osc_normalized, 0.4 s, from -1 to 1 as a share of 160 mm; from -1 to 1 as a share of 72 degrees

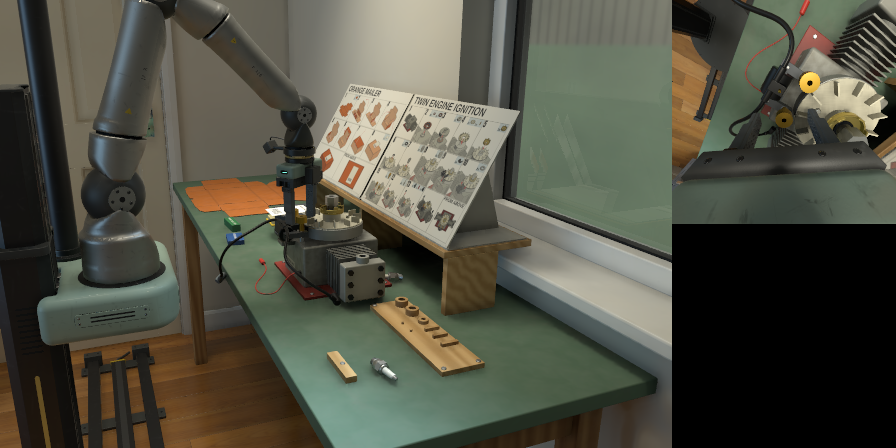R 424 39 167, 0 0 -100, 80 60 0, 67. Base. Camera 42 -1212 539, 33 90 -29, 94 -35 0

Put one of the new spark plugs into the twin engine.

[0.028, -0.050, 0.113, 0.000, 0.001, 0.027, -0.22, 0.000, 0.000, 0.000]
